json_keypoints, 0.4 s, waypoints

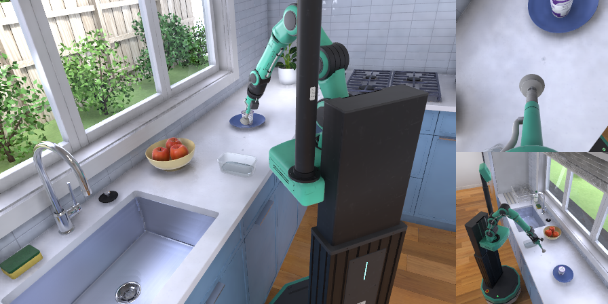R 573 125 1040, 49 12 -87, -7 -98 -17, 40. Camera -718 571 1632, 85 -23 -48, -31 -95 -9
{"arm": {"points": [514.8, 111.2, 1144.3, 575.1, 154.5, 1045.4, 571.1, 95.5, 1035.3]}}

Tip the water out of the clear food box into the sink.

{"arm": {"points": [379.9, 167.4, 1136.5, 421.9, 221.0, 1033.2, 431.9, 162.5, 1024.3]}}
